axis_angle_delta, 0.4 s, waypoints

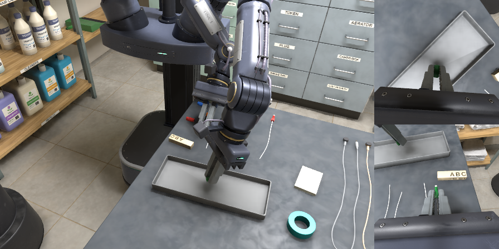R 453 310 813, 75 -6 -66, -7 -100 0, 8. L 634 392 826, 21 -23 -95, -74 -67 -1, 11. Camera 1110 507 1399, -71 -27 -65, -35 94 0

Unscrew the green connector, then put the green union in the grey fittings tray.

right position: 0.1 -0.1 -1.8; rotation: 0.61 0.64 -0.47 0.5; gripper: 2.2
left position: -0.1 -0.1 -2.5; rotation: -0.92 0.39 -0.06 0.1; gripper: 2.6
